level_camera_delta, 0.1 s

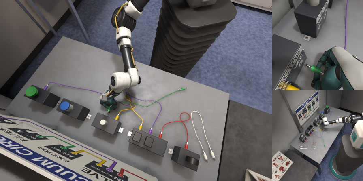R -142 691 149, 14 83 -53, -89 34 30, 3, tips 18 34 106, 19 57 108, 7 46 62, -10 43 56, -22 42 51. Base. Camera 718, 0 94 35, 100 0 0

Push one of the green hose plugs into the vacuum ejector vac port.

R498497497509498497497t501506497i501494496m500500500r500500500l500500500 B500500500
